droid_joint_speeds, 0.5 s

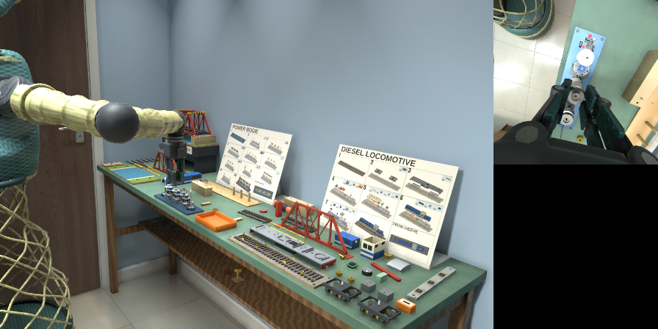R joints 147 94 24 124 83 84 137, 509 -511 107, 0 0 -100, 97 -25 0, 25. Torso joints 673. Base. Camera -559 -1681 529, 78 59 -22, 61 -79 3

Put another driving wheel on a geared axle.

[-0.03, -0.02, -0.04, -0.01, -0.02, -0.07, 0.01, 0.86, 0.000, 0.000, 0.000, 0.000]
